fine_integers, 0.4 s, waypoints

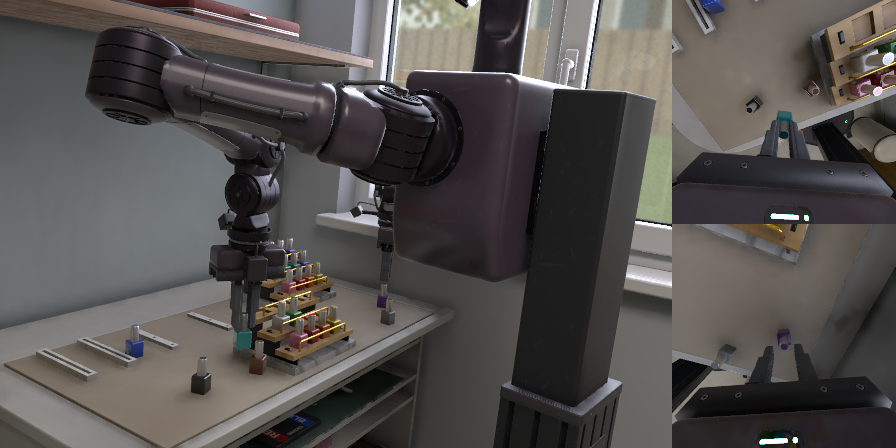R 469 -356 89, 0 0 -100, 52 -86 0, 29. L 336 206 123, 1 0 -100, -35 -94 0, 13. Base. Camera -401 857 470, 64 -75 -18, -74 -66 9
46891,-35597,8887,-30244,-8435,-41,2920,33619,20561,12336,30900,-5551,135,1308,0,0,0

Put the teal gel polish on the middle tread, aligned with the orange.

46908,-35668,8835,-30242,-8433,-38,2920,35065,15926,17536,31158,-3794,57,908,-29,17,-3
